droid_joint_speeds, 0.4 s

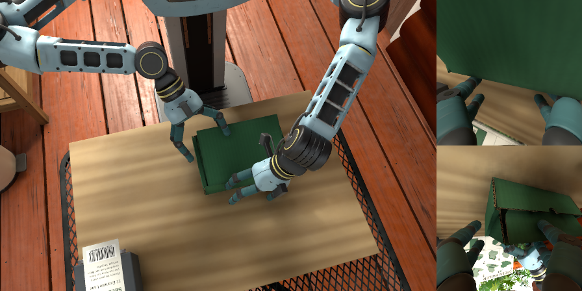R joints 97 56 -108 137 -136 55 170, 453 -83 845, 59 35 -73, -36 92 15, 90, tips 19 -52 131, 19 53 131, -19 51 131, -19 -52 131. L joints 95 13 -111 59 -56 59 125, 581 -5 791, 2 -41 -91, 3 91 -40, 88, tips 19 52 131, 19 -52 131, -19 -52 131, -19 52 131. Torso joints 564. Base. Camera 773 -133 1560, -39 10 -92, 24 97 0

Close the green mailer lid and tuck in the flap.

[-0.01, -0.01, 0.02, -0.01, 0.00, 0.01, 0.00, 0.34, 0.000, 0.000, 0.000, 0.000, -0.002, 0.000, 0.000, 0.003, 0.001, 0.000, 0.000, 0.000, 0.00, 0.00, 0.00, 0.00, 0.00, 0.00, 0.00, 0.21, -0.003, -0.004, 0.000, 0.000, -0.003, 0.000, 0.000, 0.000, 0.000, 0.000, 0.000, 0.000, 0.000, 0.000, 0.000, 0.000]
